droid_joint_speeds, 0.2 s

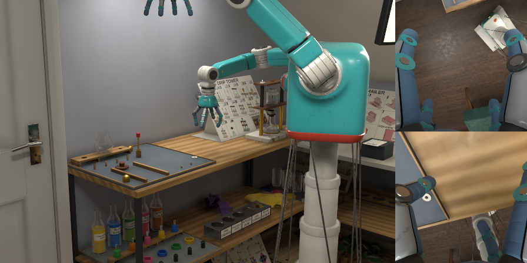R joints 71 55 -75 92 -95 79 53, 492 -259 994, 0 0 -100, -100 3 0, 79, tips 0 -50 123, 94 0 111, 0 43 123, -96 0 108. L joints 138 33 -141 28 -22 115 -79, 503 240 1467, 0 0 -100, 0 -100 0, 126, tips 0 73 123, 73 0 123, 0 -73 123, -73 0 123. Torso joints 560. Base. Camera -21 1856 1493, 25 -94 -24, -97 -26 0

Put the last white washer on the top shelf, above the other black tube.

[0.03, -0.36, -0.03, -0.27, -0.07, 0.00, 0.35, 0.51, 0.000, 0.025, 0.000, 0.000, 0.000, 0.000, 0.000, -0.032, 0.000, 0.000, 0.000, 0.000, 0.00, 0.00, 0.00, 0.01, 0.00, 0.00, 0.00, 0.00, 0.000, 0.000, 0.000, 0.000, 0.000, 0.000, 0.000, 0.000, 0.000, 0.000, 0.000, 0.000, 0.000, 0.000, 0.000, 0.00]
